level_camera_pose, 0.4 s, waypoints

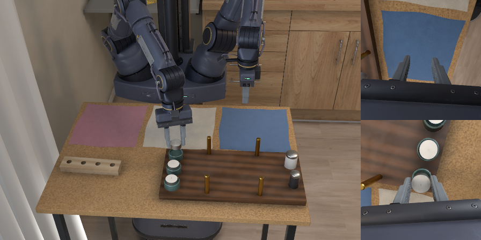R -45 934 1091, 3 98 -17, -98 0 -20, 37. L 198 880 1269, 0 100 0, 10 0 100, 41. Base. Camera 1026, -2 61 79, 100 3 0
R489733523503598483402500480037 L550720567500600500510500600041 B500500500

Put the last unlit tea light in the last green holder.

R488734523503598483402500480034
